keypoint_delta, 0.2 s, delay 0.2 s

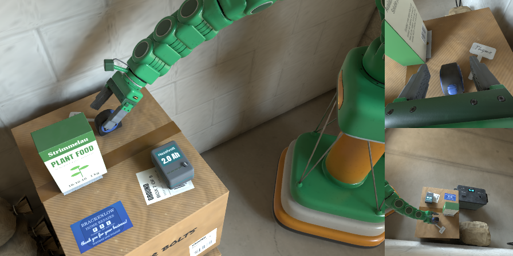R -248 758 641, -68 59 -44, -55 -1 84, 74. Camera 1608, 0 79 62, 100 0 0

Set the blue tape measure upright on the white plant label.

R495534499501500500500500500
